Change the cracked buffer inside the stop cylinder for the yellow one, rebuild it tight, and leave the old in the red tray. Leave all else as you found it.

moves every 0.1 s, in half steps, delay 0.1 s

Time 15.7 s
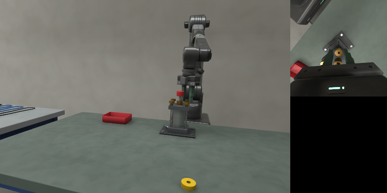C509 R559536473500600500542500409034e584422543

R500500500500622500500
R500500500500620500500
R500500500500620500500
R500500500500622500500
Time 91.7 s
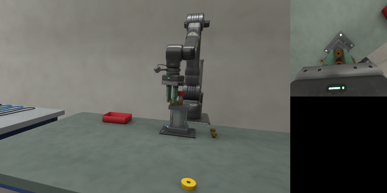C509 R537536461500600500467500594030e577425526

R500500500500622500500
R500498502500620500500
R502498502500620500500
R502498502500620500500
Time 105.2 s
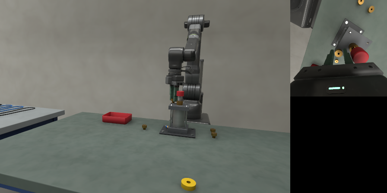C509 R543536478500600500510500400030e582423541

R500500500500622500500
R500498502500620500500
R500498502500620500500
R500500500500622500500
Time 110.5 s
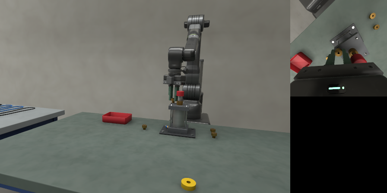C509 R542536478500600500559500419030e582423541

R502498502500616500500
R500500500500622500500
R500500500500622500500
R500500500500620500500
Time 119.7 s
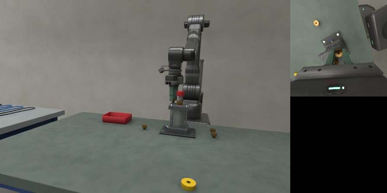C509 R542536478500600500543500590024e582423542

R502498502500378500500
R502498502500378500500
R502498502500378500500
R502498502500378500500
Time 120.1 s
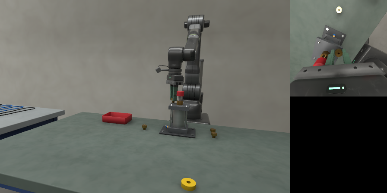C509 R542536478500600500447500585024e582423542

R502498502500376500500
R502498502500376500500
R502498502500378500500
R502498502500378500500
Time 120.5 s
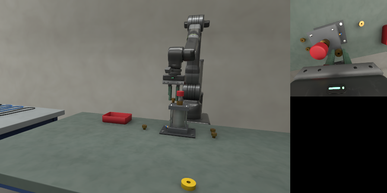C509 R542536478500600500402500522024e582423541

R502498502500378500500
R502498502500378500500
R502498502500378500500
R502498502500376500500
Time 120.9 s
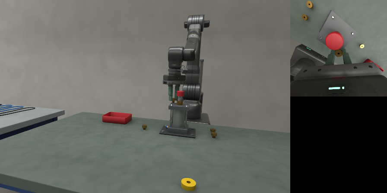C509 R542536478500600500422500438024e582423541

R502498502500376500500
R502498502500378500500
R502498502500378500500
R502498502500378500500
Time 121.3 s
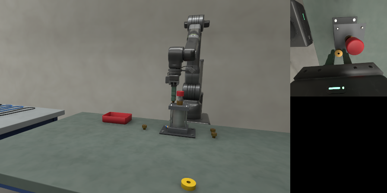C509 R542536478500600500500500400024e582423541

R502498502500378500500
R502498502500384500510
R502498502500424500506
R502498502500478500500
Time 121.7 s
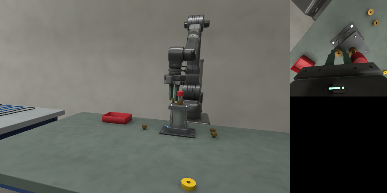C509 R543536478500600500569500428034e582423542

R502498502500542500500
R500500500500592500500
R500500500500616500500
R500500500500622500500
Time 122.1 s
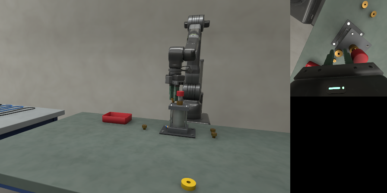C509 R543536478500600500521500402030e582423542

R500500500498622500500
R500500500498620500500
R500498502500620500500
R500498502500622500500
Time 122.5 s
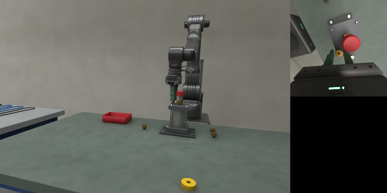C509 R543536478500600500437500423030e582423542

R500500500500622500500
R500500500500620498500
R500500500500620498500
R500500500500620500500
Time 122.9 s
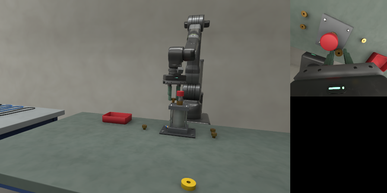C509 R542536478500600500400500501030e582423542

R502500500500620500500
R502500500500622500500
R500498502500622500500
R500498502500620500500
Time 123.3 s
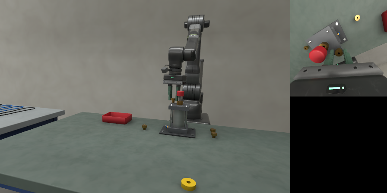C509 R543536478500600500439500579030e582423542

R500500500500620500500
R500500500500622500500
R500500500500622500500
R500500502500620500500
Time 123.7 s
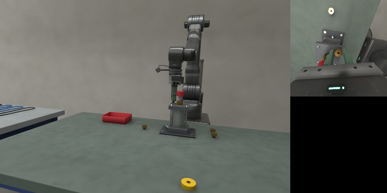C509 R542536478500600500524500597030e582423542

R500500500500620500500
R500500500498620500500
R500498500498620500500
R502498502500614500470
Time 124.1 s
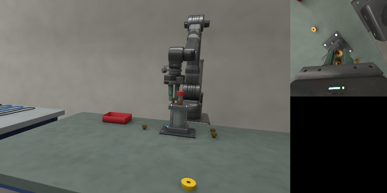C509 R542536478500600500590500543030e582423542

R502500500500574500500
R500500500500528500500
hold
hold
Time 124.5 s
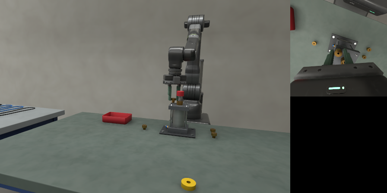C509 R542536478500600500599500511024e582423542

R502500502500500500500
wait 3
R502500502500450500500
R502500502500400500500
R502500502500380500500
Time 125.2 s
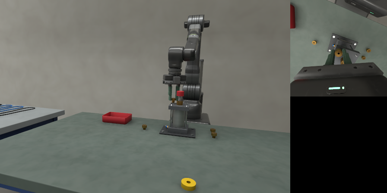C509 R542536478500600500594500535024e582423542

R502500502500378500500
R502500502500378500500
R502500502500378500500
R502500502500376500500
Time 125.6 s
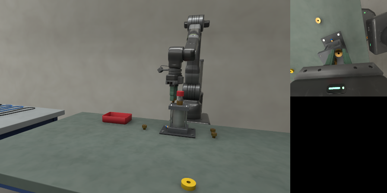C509 R542536478500600500533500595024e582423542

R502500502500376500500
R502500502500378500500
R502500502500378500500
R502500502500376500500
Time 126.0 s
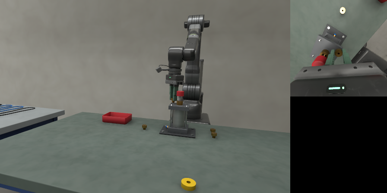C509 R542536478500600500446500584024e582423542

R502500502500376500500
R503500504500378500500
R503500504500378500500
R503498504500376500500
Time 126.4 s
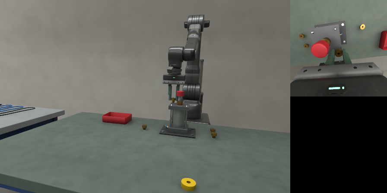C509 R542536478500600500401500511024e582423542

R503498504500376500500
R503498504500378500500
R503498504500378500500
R500498502500378500500
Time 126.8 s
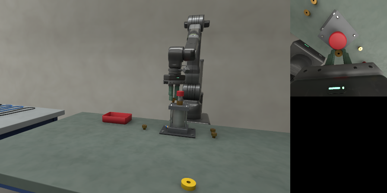C509 R542535478500600500430500429024e582423542

R500500502502378500500
R500500502500378500500
R500500502500378500500
R500498502500378500500
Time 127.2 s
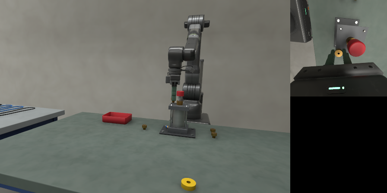C509 R542535478500600500512500401024e582423542

R500498502500384500500
R500494502500406500500
R502492500500434500500
R502494500500466500500
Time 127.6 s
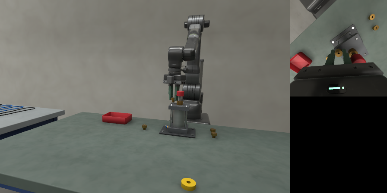C509 R543535478500600500580500441024e582423542

hold
hold
hold
hold
R500488502500512500500
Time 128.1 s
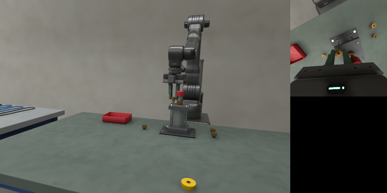C509 R543534478500600500583500444024e582423542

R498480502500530500500
R489478504500554500500
R475484508500576500500
R458502513500594500500
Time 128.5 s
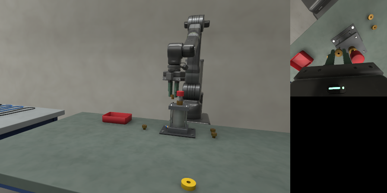C509 R540530479501600500557500418024e583422544

R442520518500602502500
R435532521502606502500
R433536522500608500500
R433538522500608500500
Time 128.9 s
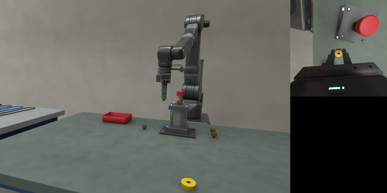C509 R527536483501600500482500402024e577423537

R435538521500606502500
R444542518500606502500
R454548514500606502500
R464554512500608500500
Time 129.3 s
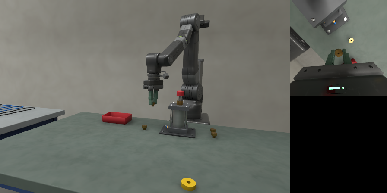C509 R514546486500600500417500444024e568426529

R475560510500608500500
R485568507500608500500
R494572503500606500500
R498570500500598500500
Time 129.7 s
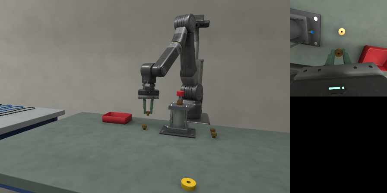C509 R510561488500600500402500520024e559430519

R500562500500586500500
R502546502500564500500
R502528502500542500500
R502512502500522502500
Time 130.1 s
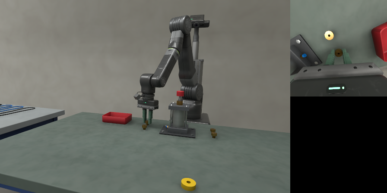C509 R510571488500600500423500564024e552434512

R502504502500506502512
hold
R502500500500498500500
hold
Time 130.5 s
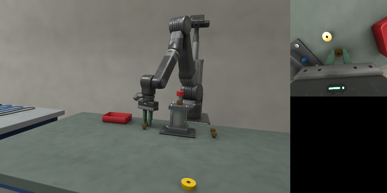C509 R510572488500600500425500566024e552434512

hold
R500498502
hold
hold
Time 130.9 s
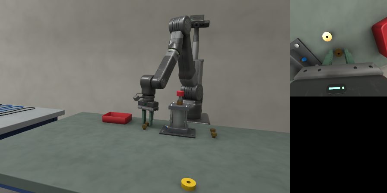C509 R510572488500600500425500566036e552434512

hold
R502482500
R502458500
R504424499500498500500
R506396499
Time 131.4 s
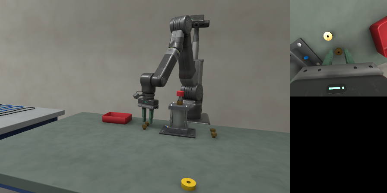C509 R510566488500600500425500566036e557431518

R513378496500496500500
R521374490500494500500
R532376484500490498500
R545380476500486498540
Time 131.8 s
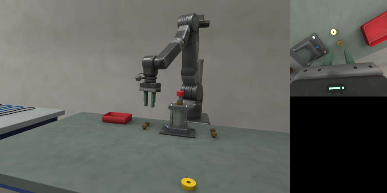C509 R513540486500600500422500563036e572424534

R563394465500480500540
R580410456500476500540
R593430449500472500540
R600448444500468498540
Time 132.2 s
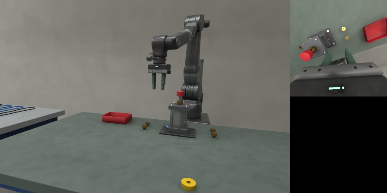C509 R527518479499600500414500550062e582422545

R591472450502470498537
R574500459502476498500
R551548469500484498500
R535590480500490498500
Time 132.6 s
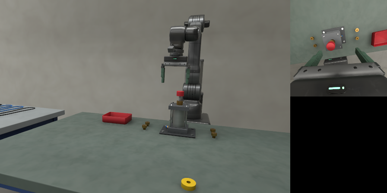C509 R545515469500600500405500532110e583422545

R520610488500494500500
R509606494
R504582499
R502552502
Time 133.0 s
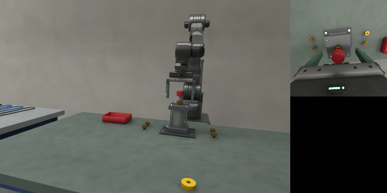C509 R548537467500600501404499529110e581424533

R500522502
R500506500498498498460
R500500500498498498460
R500498502500498500460
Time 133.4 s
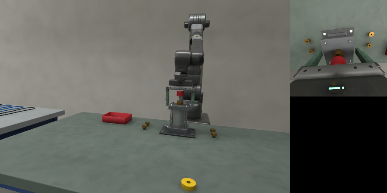C509 R549542467500600500404500528110e580424531

R500498502500498500460
R500498500500500500490
R500498500500500500490
R500498502500500500490
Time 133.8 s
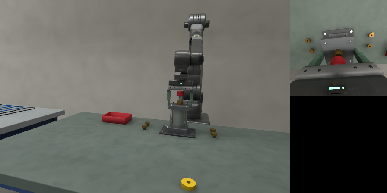C509 R548542467500600500404501528096e580424531

R500498502
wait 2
R500488500
R500476500
R500466502
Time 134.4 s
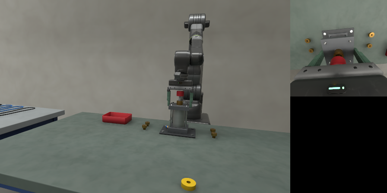C509 R548540467501600500404501528096e581424532

R500460502
R500454502
R500446500
R500428500
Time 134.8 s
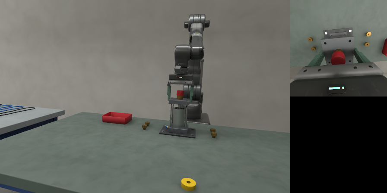C509 R548531467501600500404501528096e582423538

R500410500
R500396500
R496394499
R480404489
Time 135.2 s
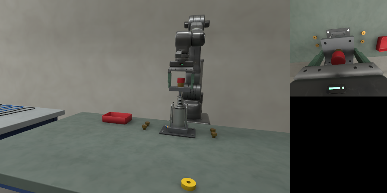C509 R548513467501600500404501528096e584422547

R460426479
R434472461
R416514450
R403540444
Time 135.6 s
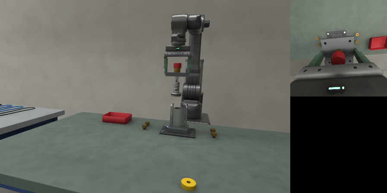C509 R538503461501600500404501528096e580423537

R401550442500500502500
R405564445
R417576452
R433592463
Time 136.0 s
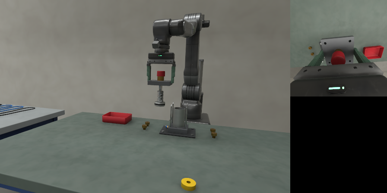C509 R518516448501600500404500528096e568429516

R449604472
R469608483
R484600491
R495574497
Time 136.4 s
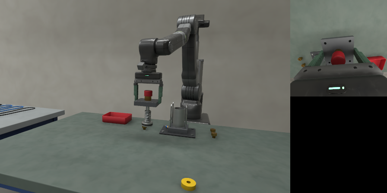C509 R507542442500600500404500528096e559436503

R502548500
R504530501
R505526503
R502526502
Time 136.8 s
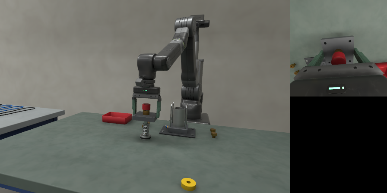C509 R507550442500600500404500528096e557439499

R502524502
R502514502
hold
hold
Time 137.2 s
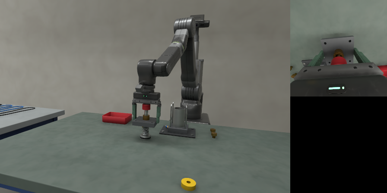C509 R507555442500600500404500528096e556440497

R502500502500498500514
hold
R500500502500498500500
hold
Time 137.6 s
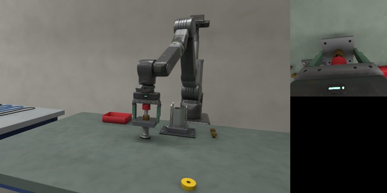C509 R507555442500600500404500526109e556440497

hold
R502498502
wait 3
R502482502
R502462502
